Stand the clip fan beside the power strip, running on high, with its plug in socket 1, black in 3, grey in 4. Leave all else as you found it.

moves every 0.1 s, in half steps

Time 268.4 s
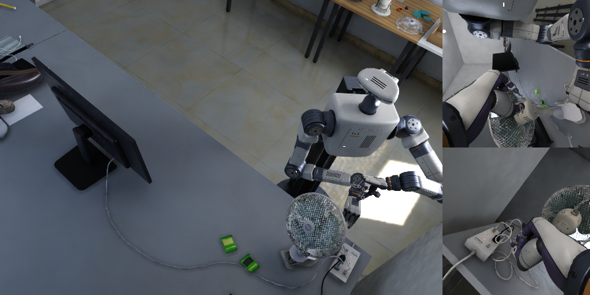C554 R690893432481581445473442423000t521544580i518548625m506543574r490540567l478539560e634895514 L677838443442570458566509425015t515474625i515432625m506457574r490460566l478461559e790841456

hold
hold
hold
hold
hold
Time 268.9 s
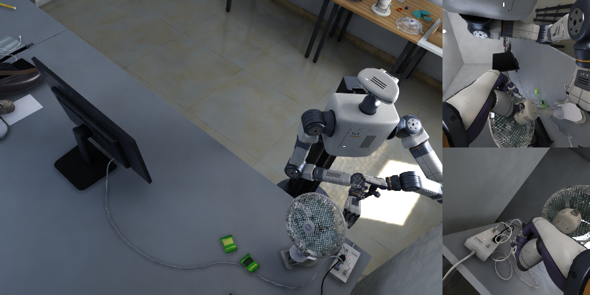C554 R690893432481581445473442423000t521544580i518548625m506543574r490540567l478539560e634895514 L677838443442570458566509425015t515474625i515432625m506457574r490460566l478461559e790841456

hold
hold
hold
hold
hold
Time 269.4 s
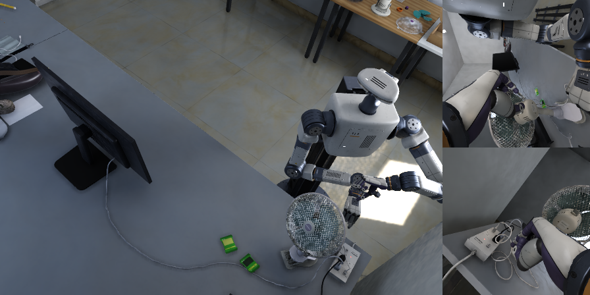C554 R690893432481581445473442423000t521544580i518548625m506543574r490540567l478539560e634895514 L677838443442570458566509425015t515474625i515432625m506457574r490460566l478461559e790841456

hold
hold
hold
hold
hold
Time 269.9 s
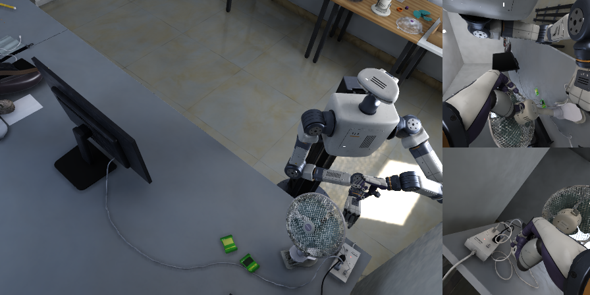C554 R690893432481581445473442423000t521544580i518548625m506543574r490540567l478539560e634895514 L677838443442570458566509425015t515474625i515432625m506457574r490460566l478461559e790841456

hold
hold
hold
hold
hold
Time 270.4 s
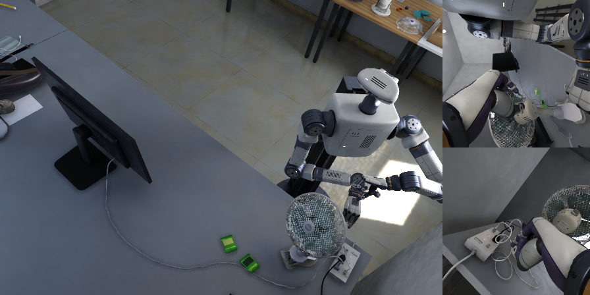C554 R690893432481581445473442423000t521544580i518548625m506543574r490540567l478539560e634895514 L677838443442570458566509425015t515474625i515432625m506457574r490460566l478461559e790841456

hold
hold
hold
hold
hold
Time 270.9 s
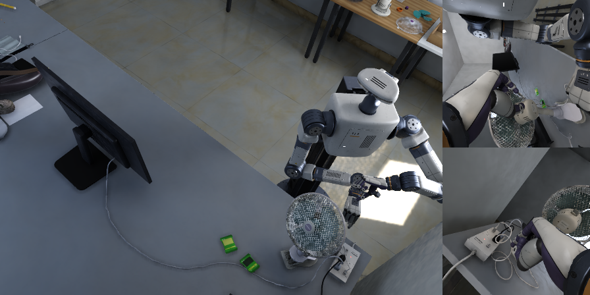C554 R690893432481581445473442423000t521544580i518548625m506543574r490540567l478539560e634895514 L677838443442570458566509425015t515474625i515432625m506457574r490460566l478461559e790841456

hold
hold
hold
hold
hold
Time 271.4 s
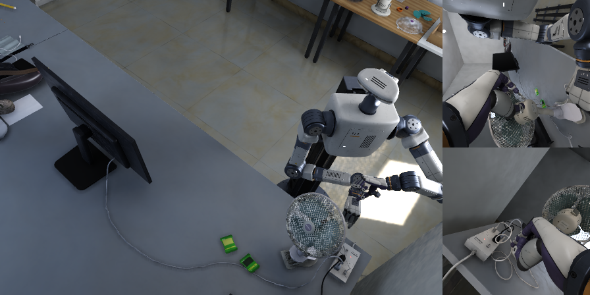C554 R690893432481581445473442423000t521544580i518548625m506543574r490540567l478539560e634895514 L677838443442570458566509425015t515474625i515432625m506457574r490460566l478461559e790841456

hold
hold
hold
hold
hold
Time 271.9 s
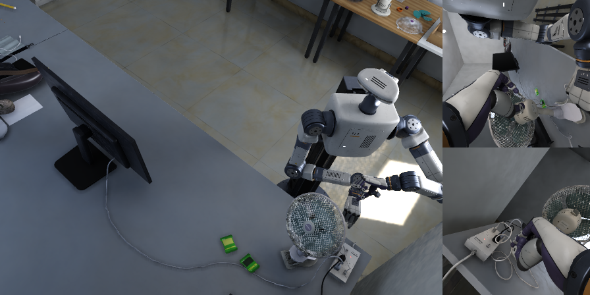C554 R690893432481581445473442423000t521544580i518548625m506543574r490540567l478539560e634895514 L677838443442570458566509425015t515474625i515432625m506457574r490460566l478461559e790841456

hold
hold
hold
hold
hold
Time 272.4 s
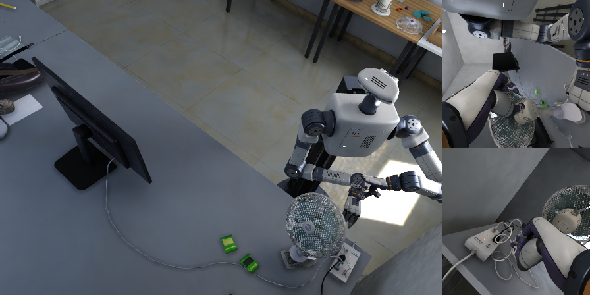C554 R690893432481581445473442423000t521544580i518548625m506543574r490540567l478539560e634895514 L677838443442570458566509425015t515474625i515432625m506457574r490460566l478461559e790841456

hold
hold
hold
hold
hold
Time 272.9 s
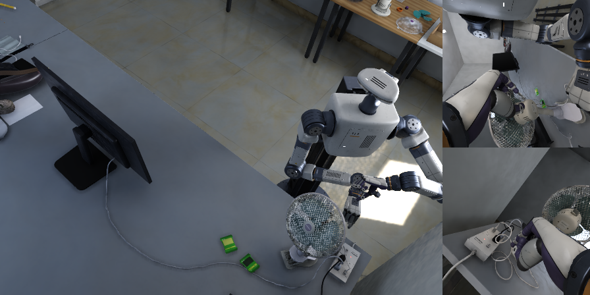C554 R690893432481581445473442423000t521544580i518548625m506543574r490540567l478539560e634895514 L677838443442570458566509425015t515474625i515432625m506457574r490460566l478461559e790841456

hold
hold
hold
hold
hold
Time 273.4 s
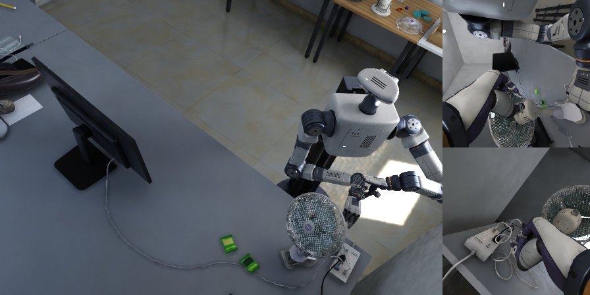C554 R690893432481581445473442423000t521544580i518548625m506543574r490540567l478539560e634895514 L677838443442570458566509425015t515474625i515432625m506457574r490460566l478461559e790841456

hold
hold
hold
hold
hold
